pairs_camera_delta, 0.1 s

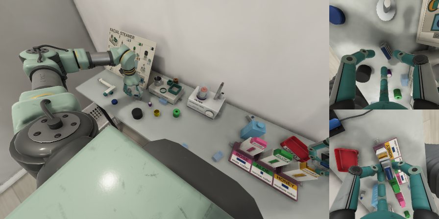R 532 190 413, 0 72 69, -100 5 -6, 15, tips 0 -12 142, 20 15 146, -8 -4 138. L -178 -104 738, 1 58 81, 20 -80 57, 48, tips 0 32 147, 28 -16 146, -27 -16 147. Base. Camera 601, 0 -59 -81

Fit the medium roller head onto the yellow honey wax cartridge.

R: position x=+1 y=+5 z=+5 rotation rx=-0.1 ry=-0.1 rz=-0.1 grip=-15 thumb thumb_x=+0 thumb_y=+11 thumb_z=-6 index index_x=-21 index_y=-25 index_z=-16 middle middle_x=+12 middle_y=+5 middle_z=-4 | L: position x=+1 y=+0 z=+0 rotation rx=+0.0 ry=-0.1 rz=+0.1 grip=+1 thumb thumb_x=+0 thumb_y=+0 thumb_z=+0 index index_x=+0 index_y=+0 index_z=+0 middle middle_x=+0 middle_y=+0 middle_z=+0 | base forward=+0 left=+0 turn_left=+0.0
